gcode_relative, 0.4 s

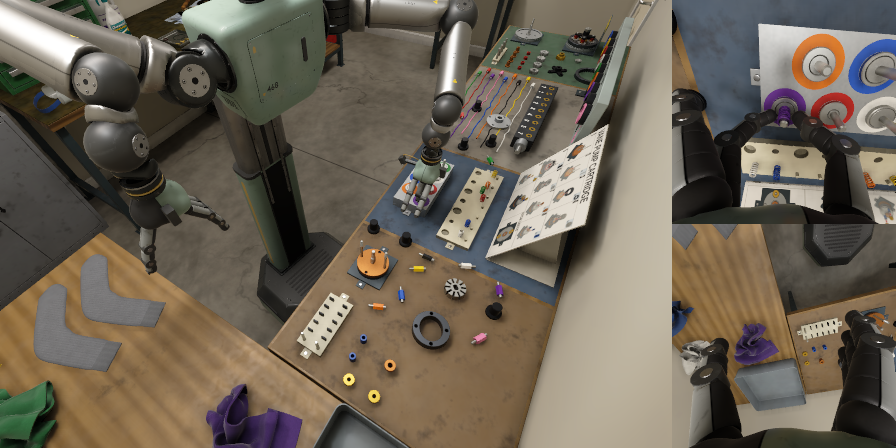R 325 -456 1267, 0 0 -100, 0 100 0, 126, tips 0 -75 145, 23 74 147, 0 74 147, -23 74 147. L 464 209 949, 0 -4 -100, -17 98 -4, 17, tips 0 19 145, 23 -97 134, 0 -16 147, -23 -98 133. Base. Camera 822 -515 1789, -46 42 -78, 73 68 -6

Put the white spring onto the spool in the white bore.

T2 G91 G1 X0.0 Y-0.2 Z1.2 A0.0 B0.0 C0.0 S23.1
T2 M100 (index) 0.0 -1.0 -1.7
T2 M100 (ring) 0.0 -2.0 -1.0
